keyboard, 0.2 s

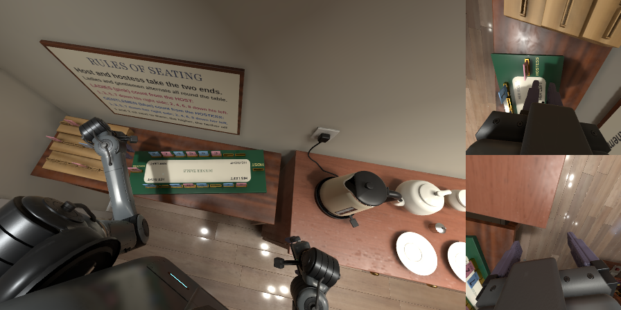R 221 737 -92, 0 100 0, 23 0 -97, 94. L -458 741 303, 0 100 0, 14 0 99, 20. Base. Camera 1674, 0 93 37, 100 0 0

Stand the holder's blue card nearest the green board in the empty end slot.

L> a48 w13 e1
